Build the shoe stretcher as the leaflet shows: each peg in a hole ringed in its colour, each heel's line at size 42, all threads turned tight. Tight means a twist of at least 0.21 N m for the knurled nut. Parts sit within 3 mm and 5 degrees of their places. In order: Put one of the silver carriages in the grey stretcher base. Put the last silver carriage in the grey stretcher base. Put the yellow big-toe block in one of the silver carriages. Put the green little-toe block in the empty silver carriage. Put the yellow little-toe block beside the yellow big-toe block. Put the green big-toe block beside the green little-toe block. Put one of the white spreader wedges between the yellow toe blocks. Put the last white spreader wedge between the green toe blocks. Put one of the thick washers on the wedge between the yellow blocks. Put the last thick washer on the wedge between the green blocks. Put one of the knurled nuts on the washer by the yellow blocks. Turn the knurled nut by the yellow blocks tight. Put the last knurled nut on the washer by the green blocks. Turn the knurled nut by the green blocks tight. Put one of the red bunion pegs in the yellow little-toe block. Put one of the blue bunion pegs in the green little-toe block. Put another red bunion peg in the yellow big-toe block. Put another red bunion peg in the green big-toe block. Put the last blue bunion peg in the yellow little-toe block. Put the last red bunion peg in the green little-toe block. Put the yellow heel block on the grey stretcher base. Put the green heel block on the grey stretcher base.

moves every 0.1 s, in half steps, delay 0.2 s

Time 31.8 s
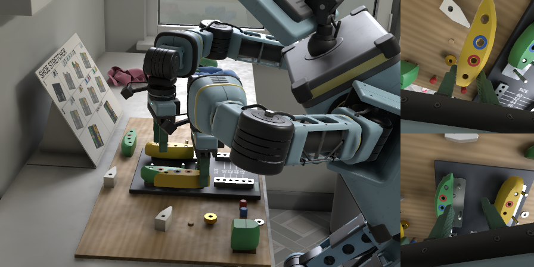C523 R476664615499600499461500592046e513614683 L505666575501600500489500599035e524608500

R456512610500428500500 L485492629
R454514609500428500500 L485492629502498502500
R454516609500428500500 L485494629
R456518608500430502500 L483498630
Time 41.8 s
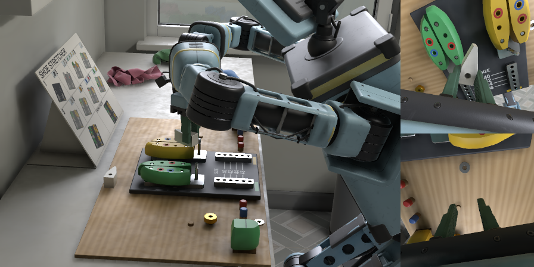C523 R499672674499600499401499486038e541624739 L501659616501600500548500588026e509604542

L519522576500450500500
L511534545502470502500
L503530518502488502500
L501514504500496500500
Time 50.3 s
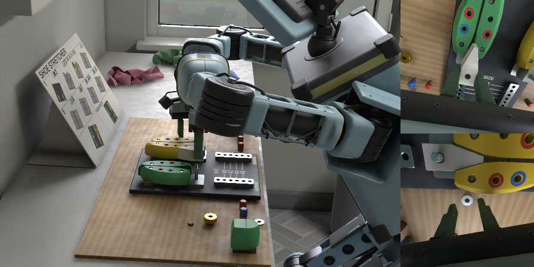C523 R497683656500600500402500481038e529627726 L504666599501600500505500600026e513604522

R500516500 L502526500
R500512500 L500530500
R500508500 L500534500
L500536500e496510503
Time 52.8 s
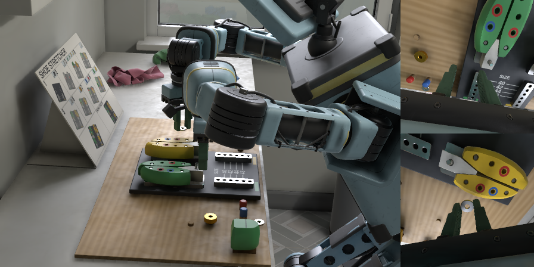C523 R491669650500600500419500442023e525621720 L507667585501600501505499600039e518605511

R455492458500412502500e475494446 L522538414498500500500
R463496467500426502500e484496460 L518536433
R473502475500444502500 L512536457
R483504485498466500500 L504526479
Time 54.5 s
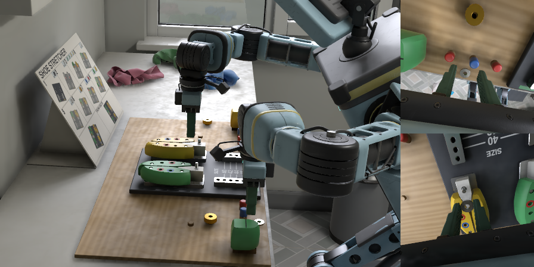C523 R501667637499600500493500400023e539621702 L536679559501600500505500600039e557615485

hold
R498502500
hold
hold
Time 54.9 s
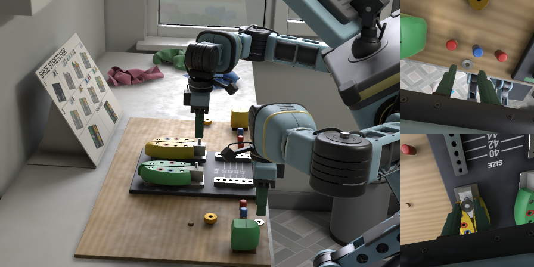C523 R503668637500600500493500400023e543621702 L539680559501600500505500600039e561615485

hold
hold
hold
R502504500 L502514500
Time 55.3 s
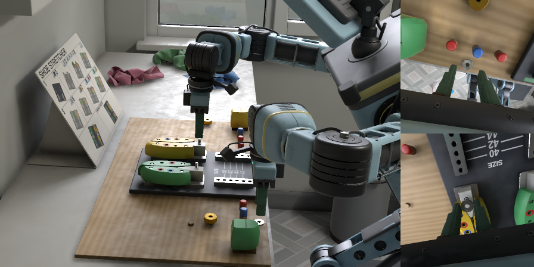C523 R504667637500600500493500400023e543621702 L539680559501600500505500600039e561615485

R502510502 L502528500
R500514502 L500532500
R500514500 L500530500
R500516500 L500526500
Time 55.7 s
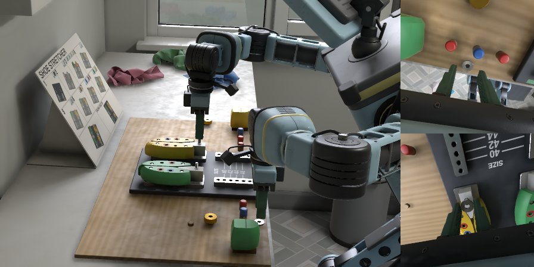C523 R504669637500600500493500400023e543622703 L539684559501600500505500600039e561617485

R500520500 L500520500
R500518500
R500514500 L500502500
hold
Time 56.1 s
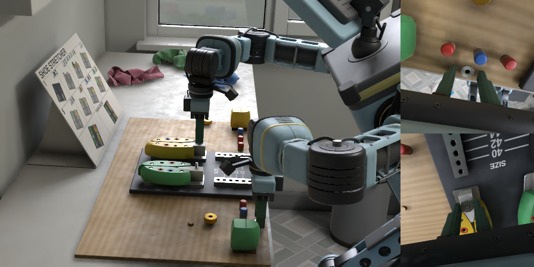C523 R504673637500600500493500400023e543624703 L539689559501600500505500600039e560619486

hold
hold
R500502500500500498510 L500500500500500500462
hold
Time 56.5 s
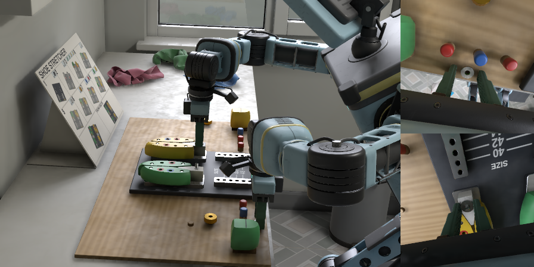C523 R504674637500600500493500400023e543625703 L539689559501600500505500600039e560619486

hold
hold
R501484504 L496482503
R500458510 L492450510
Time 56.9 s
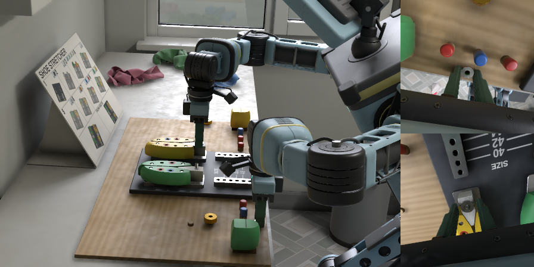C523 R504674637501600500493500400033e543625703 L539689559501600500505500600023e560619486

R504454540500500502511 L475428527e481460526
R508476584e530486570 L451422552e457452551
R511500616e544500591 L433428574e441456575
R510512626e555508595 L423440586e438464588
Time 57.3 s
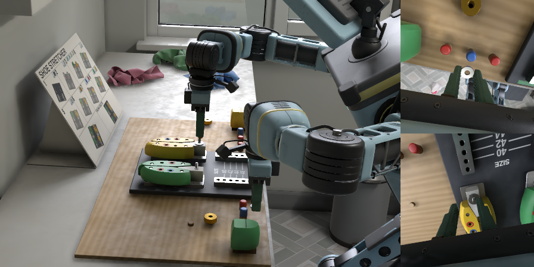C523 R505667642499600500493500400041e544622706 L536677563501600500505500600023e558615488

R512518626e560512590 L418452591e440470597
R514520622e563514581 L416458592
R514522624e568514576 L416470590
R512522622e566512565 L421492585
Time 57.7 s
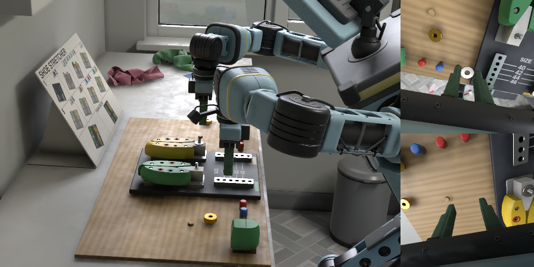C523 R508670673500600500493500400044e559624730 L517664584501600500505500600023e543605512

R511524618e569512560 L438516567
R511526610e563510549 L463536540
R509528590 L484536513
R506528562 L494520501
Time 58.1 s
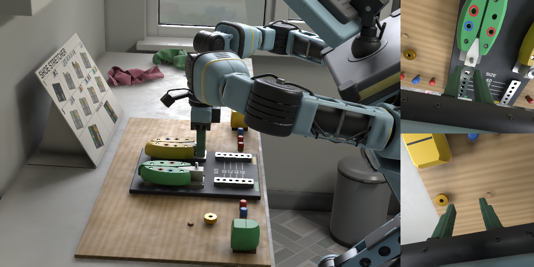C523 R511676698500600499493499400044e574626742 L504666599501600500505500600023e536607528

R505522534
hold
R500502502500500500500
hold
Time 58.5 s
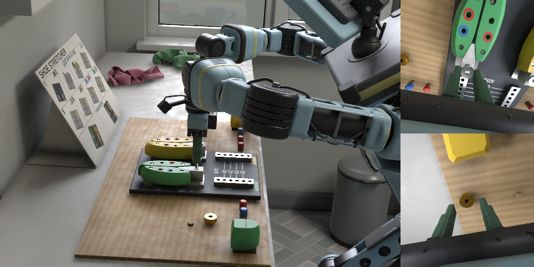C523 R512680707500600500493500400044e579628746 L503668599501600501505499600023e536608529

hold
R500510500 L500504500
R500522500 L502510500
R500526500 L502514500
R500524500 L500514500
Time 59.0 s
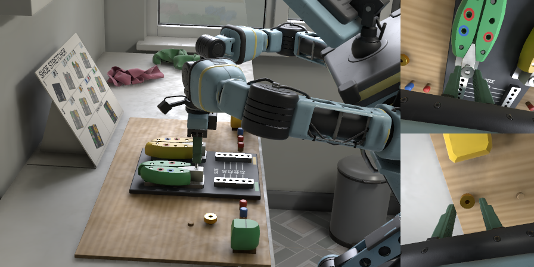C523 R512682707500600500493500400044e579629746 L503669599501600500505500600023e536609529

R500520500 L500516500
R500514500 L500518500
R500508500 L500518500
L500514500
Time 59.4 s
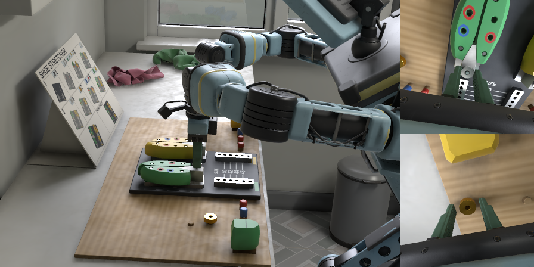C523 R512686707500600500493500400044e579630746 L503672599501600500505500600023e535610529

hold
hold
R500500500500500500460 L500502500500500500510
R500500500500500500460
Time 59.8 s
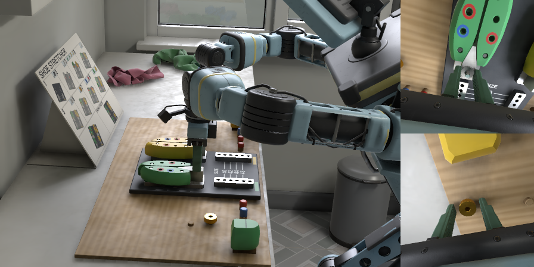C523 R512687707500600500493500400044e579631746 L503674599501600501505499600023e535611529

R500500500500500500462
L500500500
R500496498 L500496498
R497478482500494500500 L501472494500498500500
R494460460500486500500 L504448481500496500511
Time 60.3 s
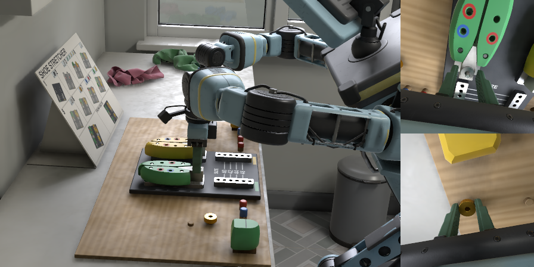C523 R512687707500600500493500400028e579631746 L503675599501600501505499600033e535611528

R494456428500476500500e460480473 L513464440500490500500
R491460400500466500500e446480462 L519496400500482500500
R488462386500460500500e437484451 L522522382500478500500
R489468384500460498500e436488443 L524532381500478498500
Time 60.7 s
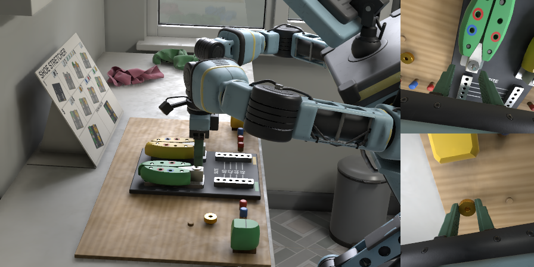C523 R511679696500600499507499400028e571627740 L505668590500600500499500600044e540608517

R487468382500460500500e434484433 L522532392500480498500
R487472382500460500500e434488425 L522540406500482498500
R487470382500460500500e440488422 L514540434500488500500
R489472382500460500500e445484417 L508536460500492500500
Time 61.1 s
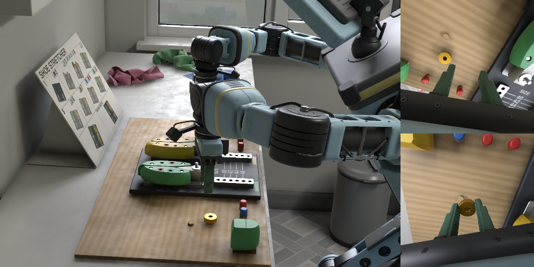C523 R508672671500600500536500407028e556624726 L510674566501600501483499599044e550612497

R489478390500462500500e453484417 L503522483
R489484402498466500500e463488424
R493496424498474500500
R494502450500482502500
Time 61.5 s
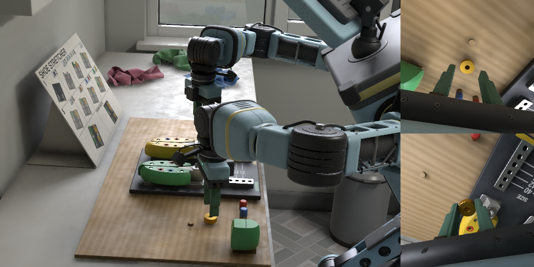C523 R505667649500600500559500419028e547622712 L511680558501600501478499598044e553615493

R497504474500490500500
hold
hold
hold
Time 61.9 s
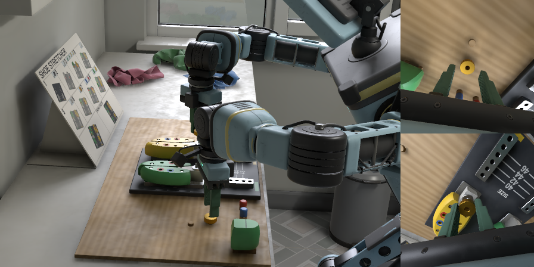C523 R504667637500600500570500429028e543621702 L511681558501600501478499598044e553615494

R500506500
R500512500500500502500
R500514502
R500510502
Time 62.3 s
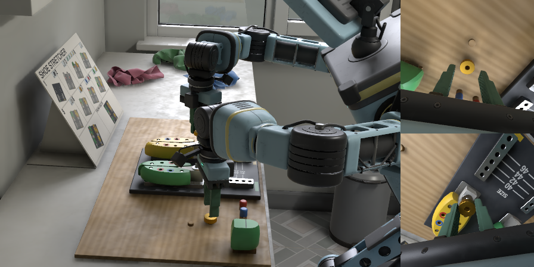C523 R504668637500600500570500429028e543622702 L511681558501600501478499598044e553615494

R500510500
R500510500500508500500
R500506500500550500500
R500504500500594500500e500496500
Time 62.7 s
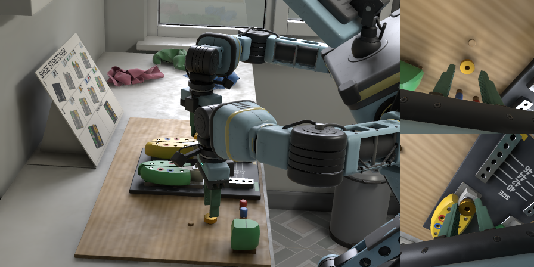C523 R504670637500600500570500428028e543623703 L511680558501600501478499598044e553615494

R500504500500616500500
R498504500500620500500
R498504502500620500500e500496500
R498504502500622500500
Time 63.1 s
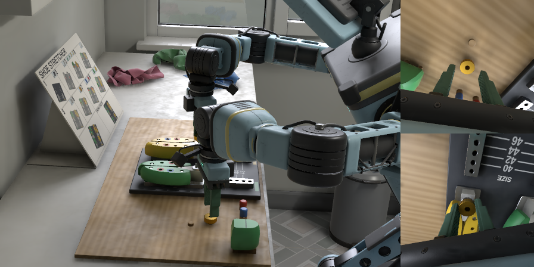C523 R504670637500600500509500400028e543623702 L511681558501600501478499598044e553615494

R498504502500622500500
R498502502500622500500e500496500
R498502502500620500500 L500500500
R498502502500622500500
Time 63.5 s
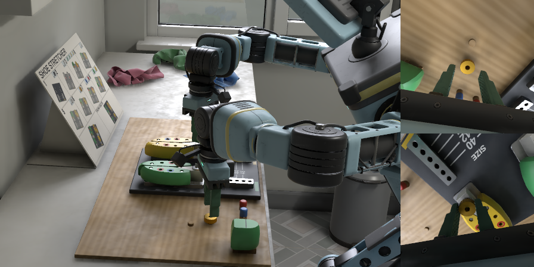C523 R504670637500600500428500430028e543622703 L511680558501600501478499598044e553615494

R500502502500620500500e500496500
R500502502500620500500
R500502502500620500500
R500502502502622500500e500492498
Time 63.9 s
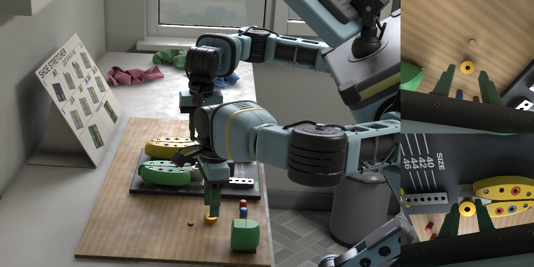C523 R504670637500600500401500511028e543621703 L511680558501600501478499598044e553615493

R500502502502620500500
R500502502500622500500
R500502502500618500500e500498500
R500502502502618500500
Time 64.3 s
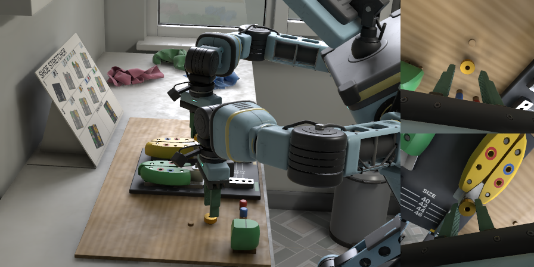C523 R504670637500600500447500585028e543621703 L511681558501600501478499598044e553615493

R500502502500620500500e500490498
R502502502500620500500
R502502502500620500500
R502502502500620500500e500496500
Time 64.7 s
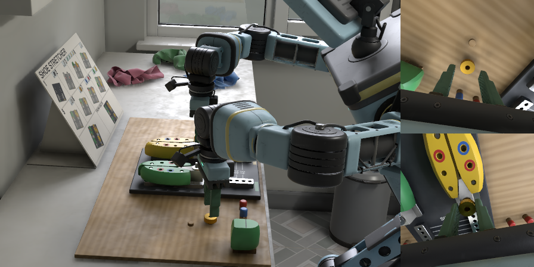C523 R504670637500600500522500597028e543620703 L511680558501600501478499598044e553615493

R500502502500620500500
R500502502500610500500e500492498
R500502502500570500500
R500502500500526500500
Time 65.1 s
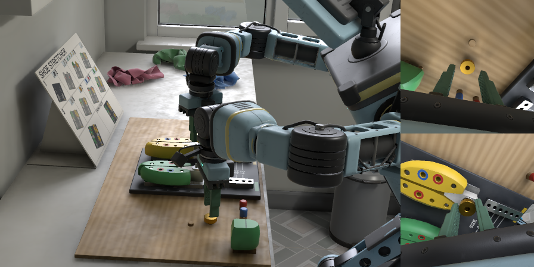C523 R504670637500600500590500544028e544619703 L511681558501600501478499598044e553615493

hold
hold
R500502500500500500510
R500502502500500500508
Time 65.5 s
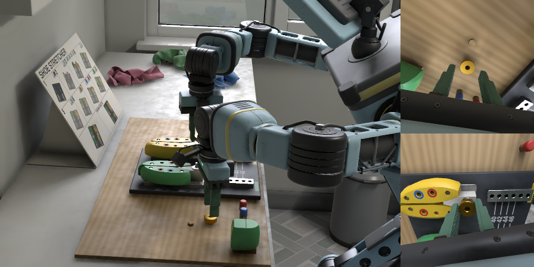C523 R504670637500600500599500514028e544618703 L511680558501600501478499598044e553615493

hold
hold
R500498498500492500500
R500498498500454500500
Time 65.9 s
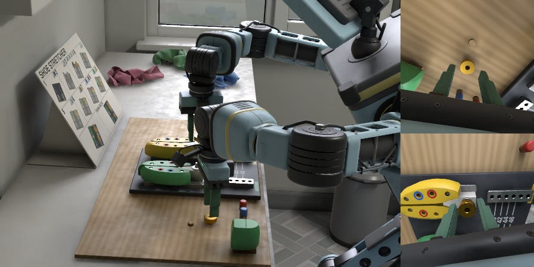C523 R504671637500600500599500514036e544618703 L511680558501600501478499598044e553615493

R500500500500412500500
R500500500500392500500e500500500
R500500500500390500500
R500500500500388500500
